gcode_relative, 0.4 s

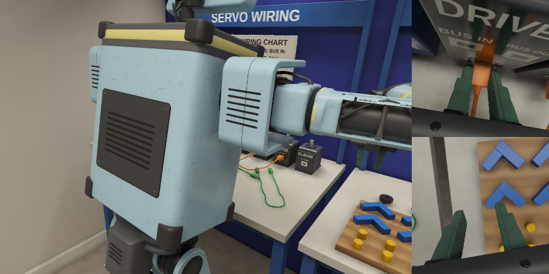R 394 -405 222, 30 5 -95, 14 -99 -1, 36. L 622 403 56, 54 0 -84, 0 -100 0, 20. Base. Camera -494 -509 566, 73 60 -34, 64 -77 2

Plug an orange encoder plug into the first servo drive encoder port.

T2 G91 G1 X-0.5 Y0.1 Z-0.2 A0.0 B-0.1 C0.0 S34.7
